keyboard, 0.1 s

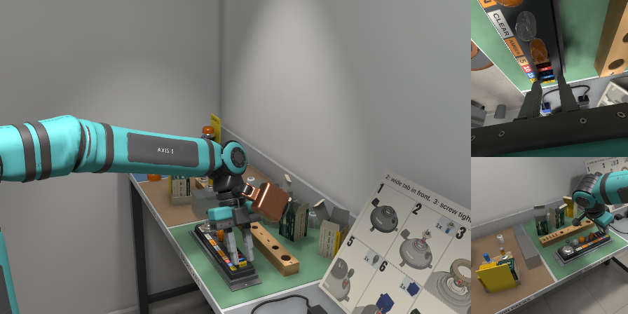R 26 581 874, 20 89 -42, 90 0 43, 26. Camera 636, 1 36 93, 100 -2 0

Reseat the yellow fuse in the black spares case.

-
